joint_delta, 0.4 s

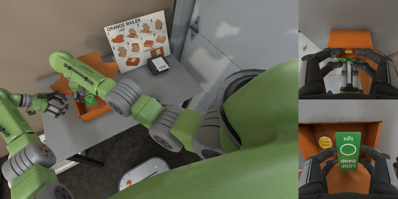R joints -28 38 42 15 39 -116 -24, 599 76 916, 0 0 -100, -1 100 0, 50, tips 18 -32 146, 18 33 146, -18 32 146, -18 -33 146. L joints 17 22 38 40 95 -141 -132, 592 193 922, -1 -64 -77, 100 -1 0, 26, tips 18 21 131, 18 -21 130, -18 -21 130, -18 21 130. Torso joints 718. Base. Camera 94 -30 1548, 44 -24 -86, -47 -88 0

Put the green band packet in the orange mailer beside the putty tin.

R502526375518442615440485t500514496i500479495m500480495r500519495 L500499501500500500500501t500500499i500499500m500499500r500500500 B500500500
